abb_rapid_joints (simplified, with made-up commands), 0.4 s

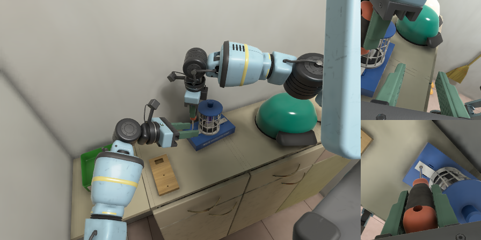R joints 123 -3 -102 44 -75 89 5, 611 -3 194, 9 -2 -100, 67 -74 7, 31. L joints 90 38 -63 82 134 -70 -51, 523 76 219, -18 -91 -36, -97 10 24, 44. Torso joints 469. Base. Camera 176 323 690, 61 -37 -71, -57 -82 -6
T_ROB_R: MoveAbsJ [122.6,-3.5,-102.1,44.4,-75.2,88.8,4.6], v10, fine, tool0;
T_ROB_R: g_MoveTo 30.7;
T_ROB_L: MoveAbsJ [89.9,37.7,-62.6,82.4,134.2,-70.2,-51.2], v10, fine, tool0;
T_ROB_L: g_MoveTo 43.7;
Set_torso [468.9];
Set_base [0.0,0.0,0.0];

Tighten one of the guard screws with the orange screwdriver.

T_ROB_R: MoveAbsJ [121.5,-3.0,-99.2,45.1,-78.2,89.9,-47.4], v30, fine, tool0;
T_ROB_R: g_MoveTo 0.5;
